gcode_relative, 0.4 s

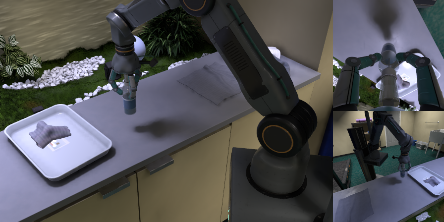R 537 -258 162, 0 0 -100, 46 89 -1, 37, tips 0 -26 146, 24 14 146, -22 12 145. Camera 240 803 865, 13 -80 -58, -99 -15 -1

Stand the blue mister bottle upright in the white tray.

G91 G1 X62.6 Y67.7 Z-3.3 A0.0 B0.0 C0.0 S22.1
